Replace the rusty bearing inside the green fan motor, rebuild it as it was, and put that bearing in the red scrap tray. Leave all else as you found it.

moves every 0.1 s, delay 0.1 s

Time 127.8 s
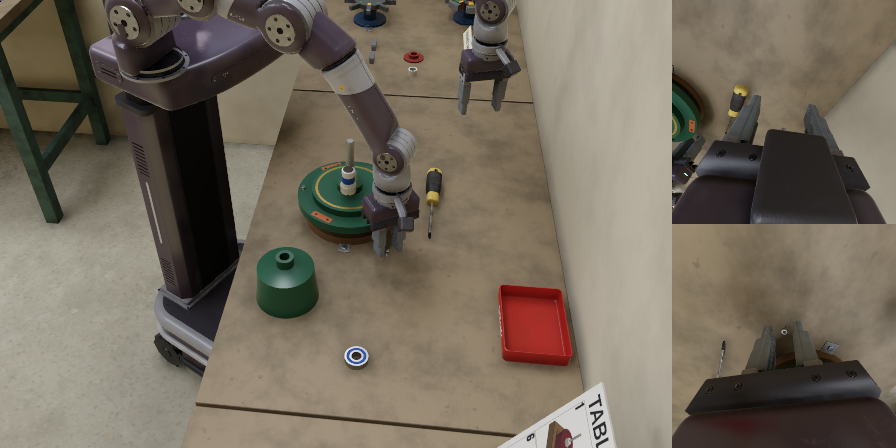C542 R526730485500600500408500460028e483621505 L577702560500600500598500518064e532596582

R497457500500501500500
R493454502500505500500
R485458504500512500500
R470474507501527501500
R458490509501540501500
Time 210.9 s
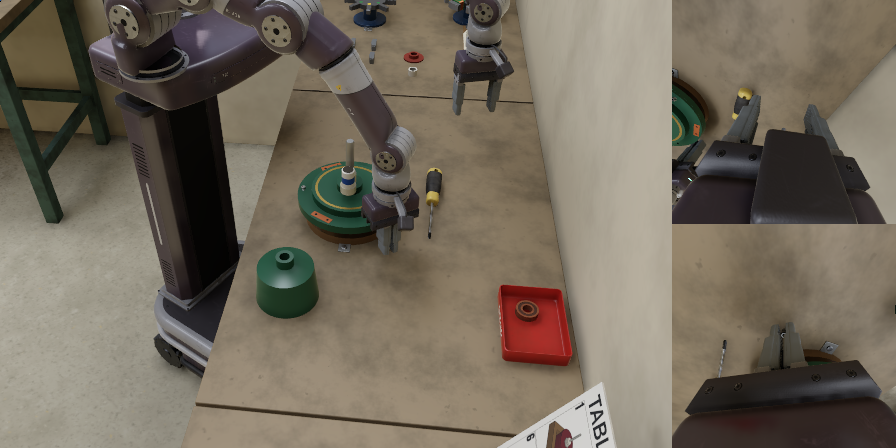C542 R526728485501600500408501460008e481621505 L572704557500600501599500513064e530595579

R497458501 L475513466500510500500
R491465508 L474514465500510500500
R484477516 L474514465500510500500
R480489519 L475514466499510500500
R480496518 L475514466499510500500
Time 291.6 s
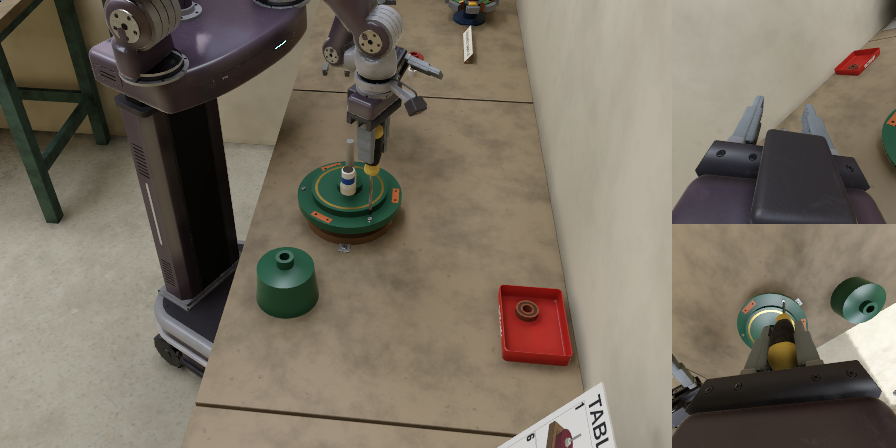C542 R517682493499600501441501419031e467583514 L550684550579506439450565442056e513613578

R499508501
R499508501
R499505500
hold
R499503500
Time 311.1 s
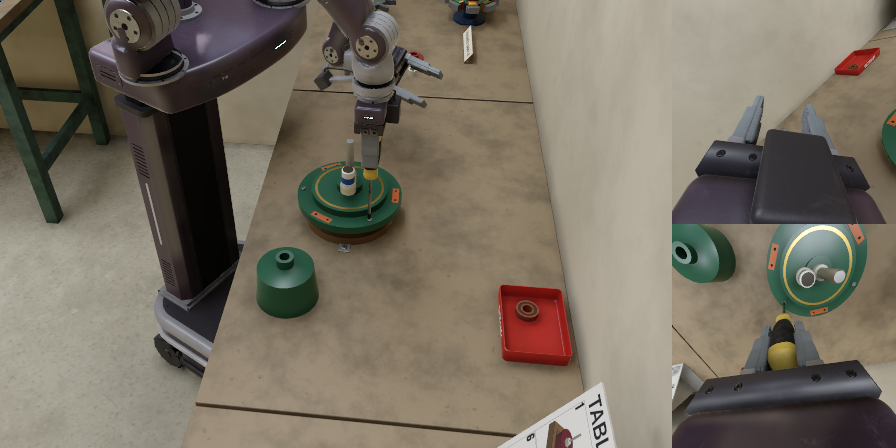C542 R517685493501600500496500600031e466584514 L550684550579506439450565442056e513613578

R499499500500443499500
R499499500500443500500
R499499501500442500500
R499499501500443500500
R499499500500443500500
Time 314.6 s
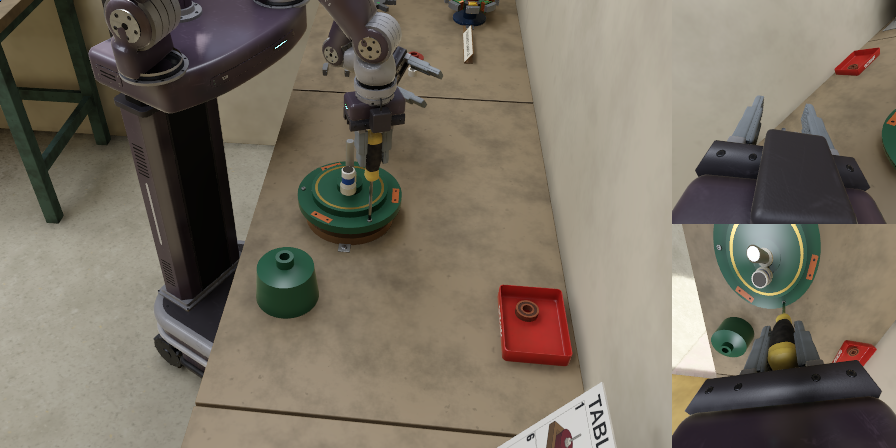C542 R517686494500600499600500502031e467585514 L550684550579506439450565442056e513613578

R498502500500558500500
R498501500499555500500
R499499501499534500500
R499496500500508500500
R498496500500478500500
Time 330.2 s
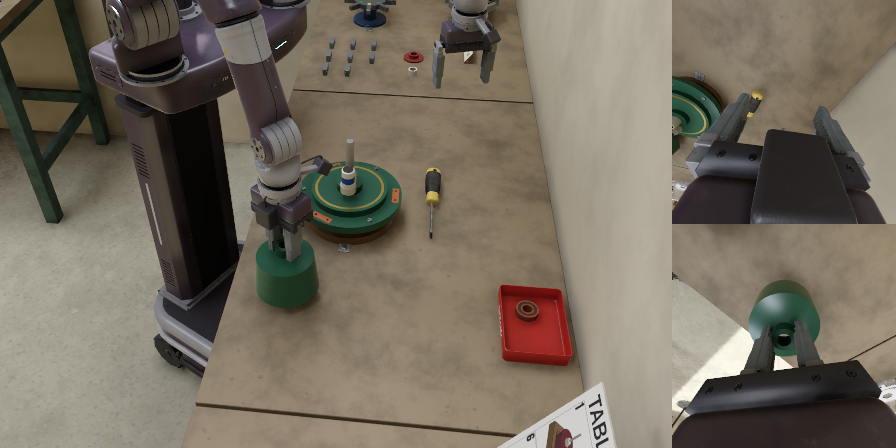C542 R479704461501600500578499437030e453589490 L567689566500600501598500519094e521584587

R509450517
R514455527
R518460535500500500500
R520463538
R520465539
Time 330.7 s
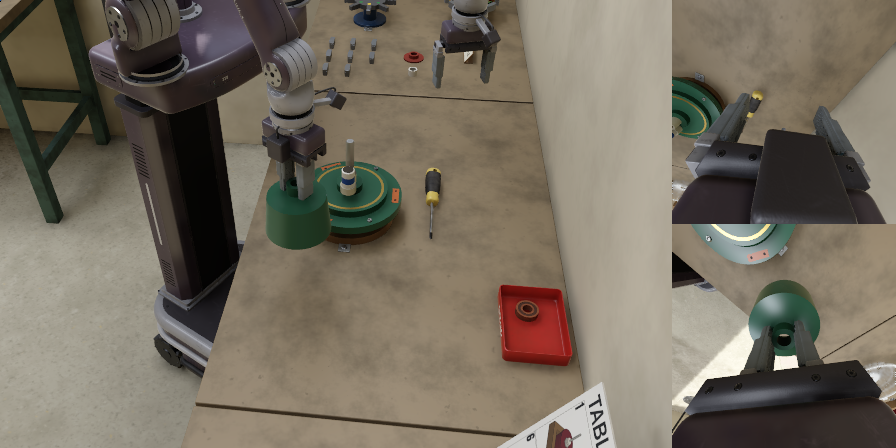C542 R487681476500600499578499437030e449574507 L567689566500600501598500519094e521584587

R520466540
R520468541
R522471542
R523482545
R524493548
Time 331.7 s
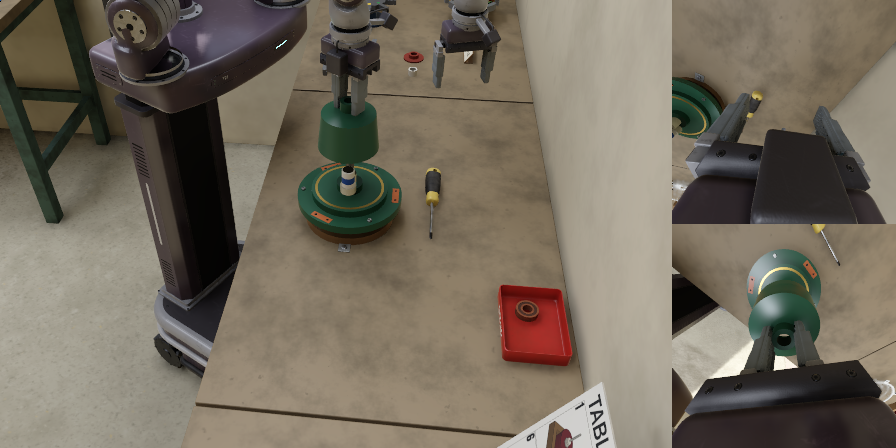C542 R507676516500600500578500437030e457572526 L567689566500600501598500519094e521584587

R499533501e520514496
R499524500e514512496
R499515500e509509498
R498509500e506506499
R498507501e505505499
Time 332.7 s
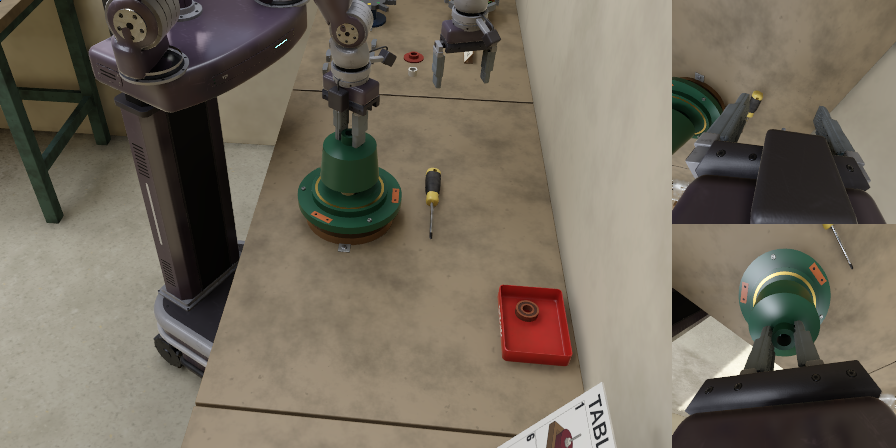C542 R507690516500600500578500437030e465578525 L567689566500600501598500519094e521583587

hold
hold
R498499500
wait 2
R500499499
hold
R500498501
R499498502
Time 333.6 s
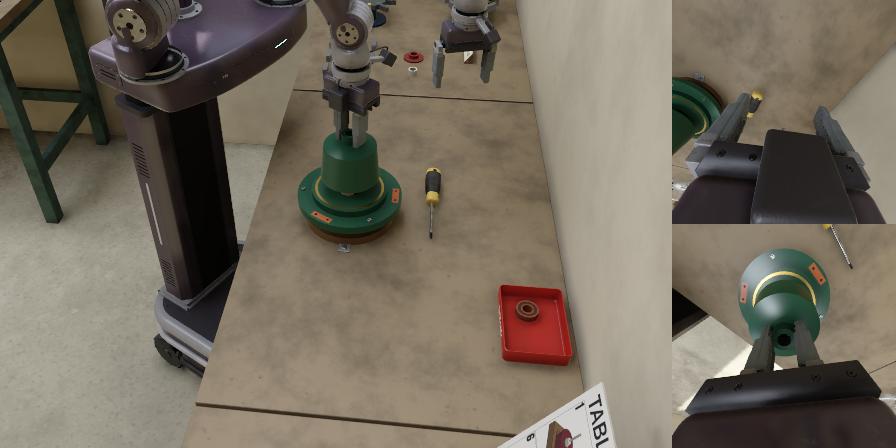C542 R508690516500600500578500437030e465578525 L567689566500600501598500519094e521583587

R498499502
R496499501
R496499500
R497500499
R497500498
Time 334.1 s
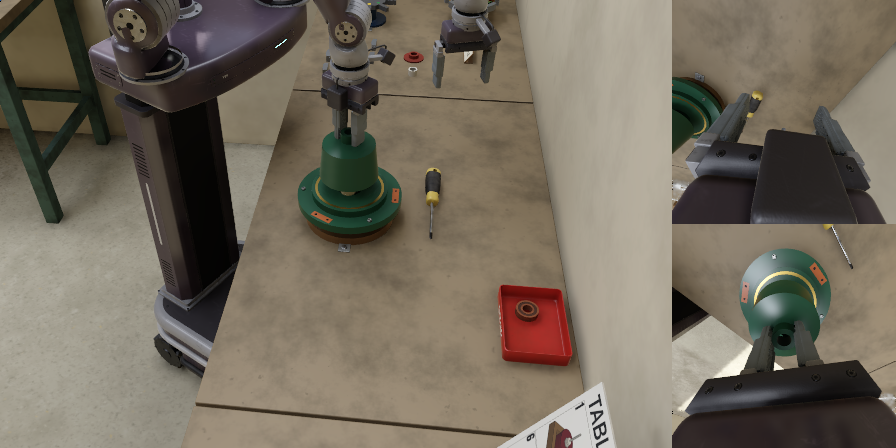C542 R507690516501600500578499437030e464578525 L567689566500600501598500519094e521583587

R498500498
R500499499
R501499499
R501499500
hold
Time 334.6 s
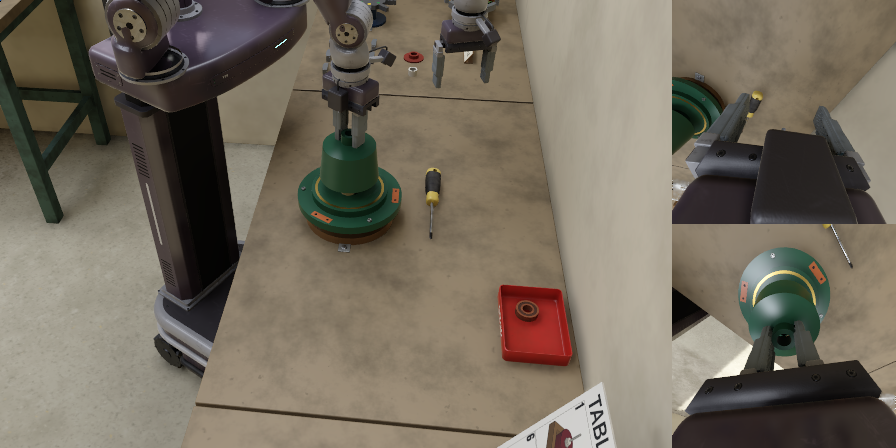C542 R508690515500600500578500437030e465578524 L567689566500600501598500519094e521583587

R499500501
R498500501
R497500501
hold
hold
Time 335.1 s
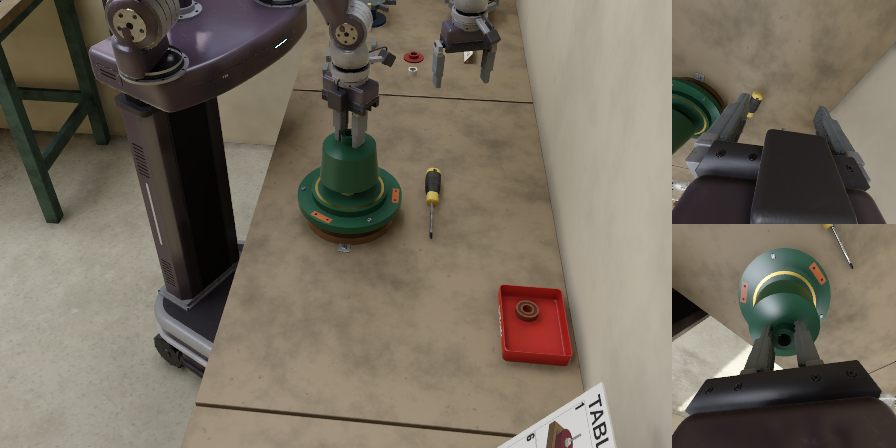C542 R507690515501600500578500437030e465578525 L567689566500600501598500519094e521583587

R499507500
R499514500
R498514500
R498511500
R498509501
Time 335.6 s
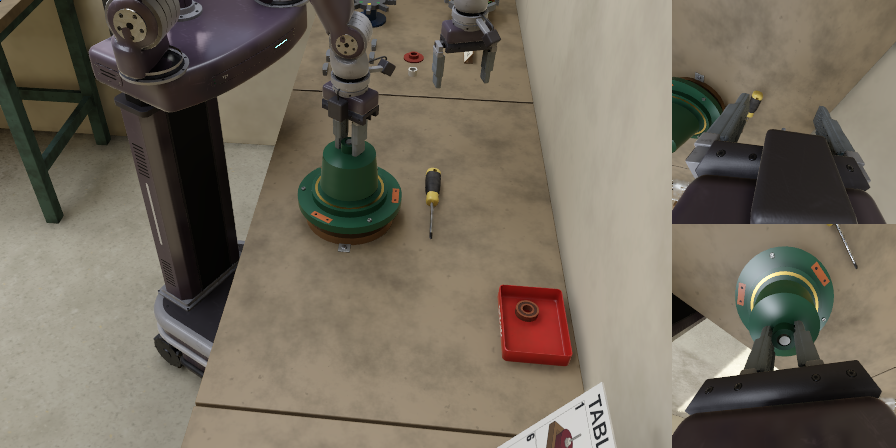C542 R507696515501600500578500437030e468582524 L567689566500600501598500519094e521583587

R499507501
R499503500
R498500500500500500526
hold
hold
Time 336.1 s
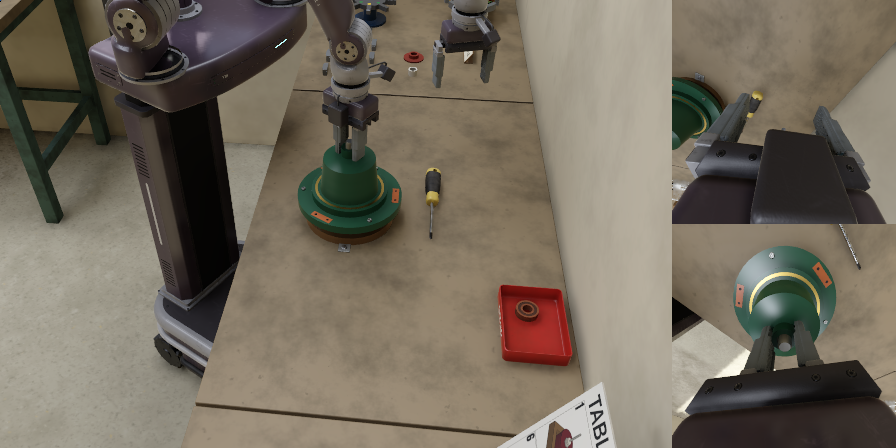C542 R507698516500600500578500437056e469583524 L567689566500600501598500519094e521583587

hold
R499499500
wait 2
R499485500
R499470499
R497460498
R494456494500502500538
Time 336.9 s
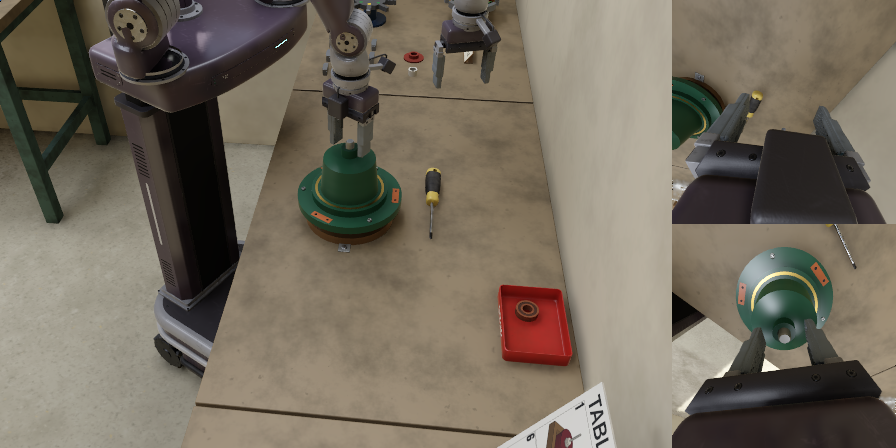C542 R507690515501600500578500437056e463577525 L567689566500600501598500519094e521583587

R485467482500507500500
R477480469500513500500
R472490463500515501500
R470495461500515501500
R469497461500515501500
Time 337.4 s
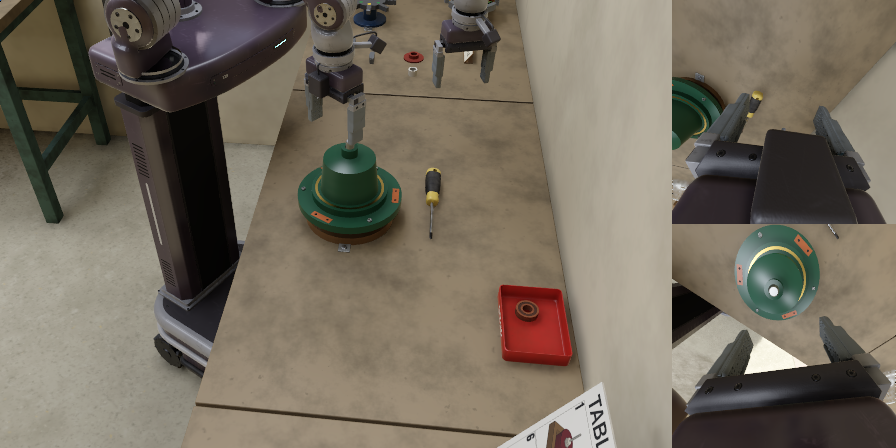C542 R497677502501600500564500424094e451570519 L567689566500600501598500519094e521584587

R470497462499515501500
R473497465499514500500
R477497472499511500500
R486498484499506501500
R495499495
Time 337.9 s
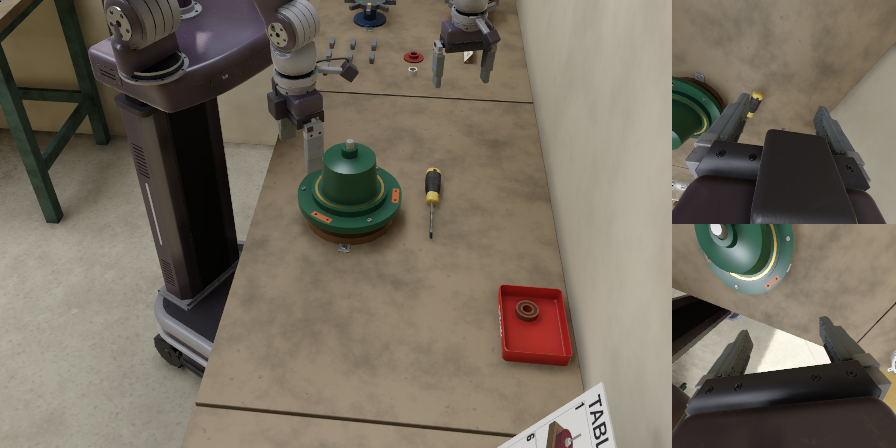C542 R484676484501600500544500410094e445568512 L567689566500600501598500519094e521583587

L500499501
R499500500
hold
hold
hold
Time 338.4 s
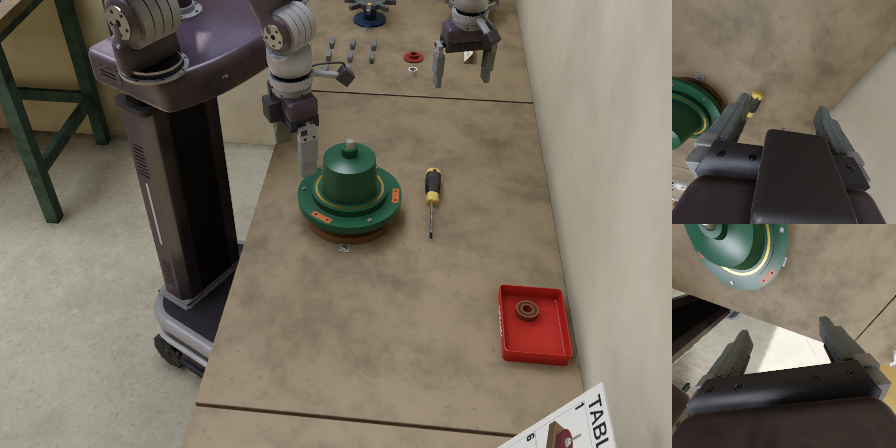C542 R484676483500600500544500410094e445569512 L567689566500600501598500519094e521583587

hold
hold
hold
hold
hold
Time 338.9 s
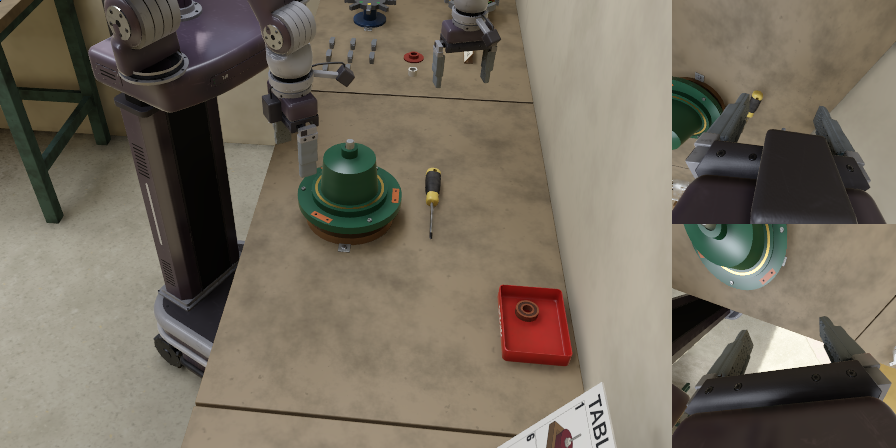C542 R484676483500600500544500410094e445569512 L567689566500600501598500519094e521583587

done
